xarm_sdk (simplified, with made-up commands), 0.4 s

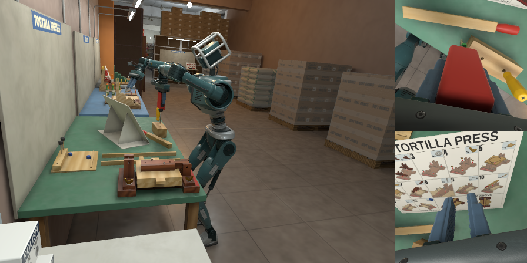R 559 -212 1138, 48 30 -82, 53 -85 0, 18. L 360 -22 1072, 1 -2 -100, 38 -92 2, 42. Base. Camera 616 1653 1387, -29 -91 -29, -96 27 8
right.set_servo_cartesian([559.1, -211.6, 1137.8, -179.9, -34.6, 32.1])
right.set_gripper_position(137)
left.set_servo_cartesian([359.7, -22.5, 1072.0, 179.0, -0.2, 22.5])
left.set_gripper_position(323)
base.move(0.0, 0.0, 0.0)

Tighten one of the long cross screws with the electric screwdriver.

right.set_servo_cartesian([558.8, -211.5, 1137.9, -180.0, -34.6, 32.1])
left.set_servo_cartesian([379.5, 77.0, 1083.7, 179.4, 0.0, 41.2])
left.set_gripper_position(246)
base.move(-0.1, 0.0, 0.0)
